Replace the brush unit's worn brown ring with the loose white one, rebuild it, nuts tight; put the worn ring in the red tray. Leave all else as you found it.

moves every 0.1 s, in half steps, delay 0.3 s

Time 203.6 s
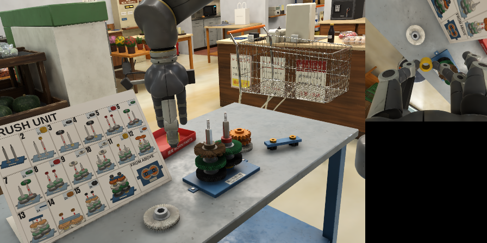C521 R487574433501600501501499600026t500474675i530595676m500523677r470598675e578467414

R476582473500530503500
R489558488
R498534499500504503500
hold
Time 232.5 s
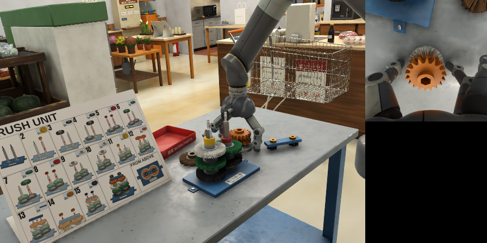C521 R540617513500600501422500563100t500435676i530623658m500558678r470624658e583478457

Ri500502498m500505500r500505496
R500502500i500504497r500503497
hold
Ri500502498r500501499
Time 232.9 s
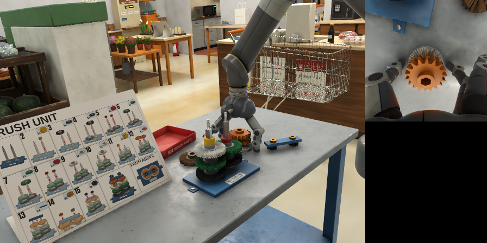C521 R540617513500600501422499563102t500436676i530622659m500561678r470622660e583478458

Rr500503497
hold
Rm500501500r500503497
R500504500t500504500m500497500r500502498
Rt500512500m500488500
hold
Rm500487500
R500504500t500507500m500489500
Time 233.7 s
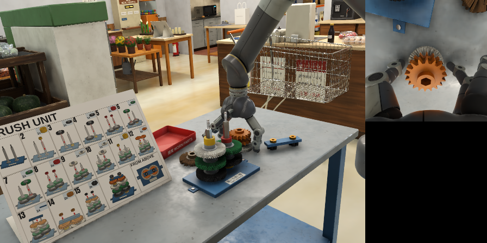C521 R540618513500600501422499563104t500436676i530625657m500563678r470622659e583478458

Rt500496500i500499501m500496500
Rt500501500i500494505m500491500r500499500
Rt500505500i500493506m500486499r500495504
Rt500507500i500493506r500493506
